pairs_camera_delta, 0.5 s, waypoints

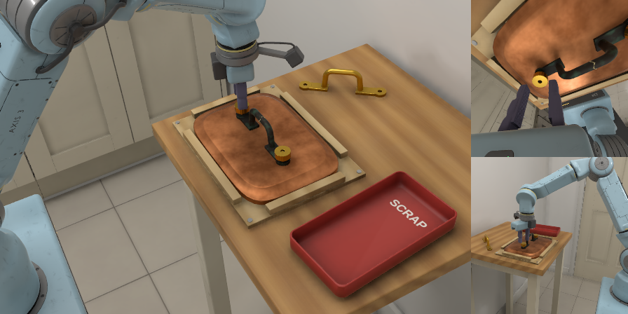R 11 -97 1059, 8 74 67, 15 66 -74, 33. Camera 709, -8 -74 -67

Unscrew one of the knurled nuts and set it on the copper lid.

position x=-15 y=-5 z=+3 rotation rx=+5.0 ry=+43.6 rz=+39.6 grip=-1
